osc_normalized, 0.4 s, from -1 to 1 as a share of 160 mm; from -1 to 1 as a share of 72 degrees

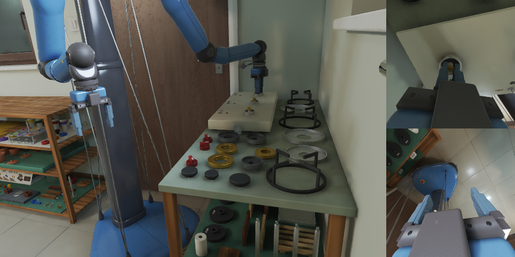R 215 -220 129, 0 0 -100, 0 -100 0, 94. L 212 700 78, 0 0 -100, 12 -99 0, 15. Base. Camera 1044 -543 384, -70 63 -32, 68 73 -7

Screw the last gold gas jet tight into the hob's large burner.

[0.000, 0.000, 0.000, 0.000, 0.000, 0.000, -1.00, 0.002, -0.001, 0.001, 0.000, 0.000, -0.003, 0.37, 0.000, 0.000, 0.000]
